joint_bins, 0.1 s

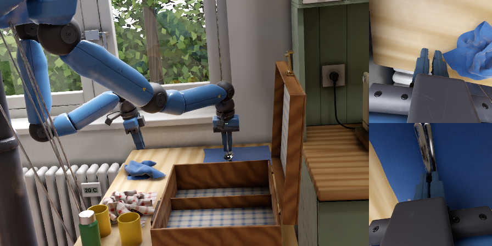R joints -14 43 45 5 -84 -44, 665 -52 49, 5 10 -99, 84 -53 -1, 7. L joints -10 -10 123 0 -102 -23, 396 161 64, 18 -3 -98, -54 -84 -7, 10. Torso joints 715. Base. Camera -185 -1514 659, 41 87 -28, 89 -45 -10

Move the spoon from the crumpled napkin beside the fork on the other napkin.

128 129 126 127 129 129 0 128 128 128 128 128 128 27 128 128 128 128
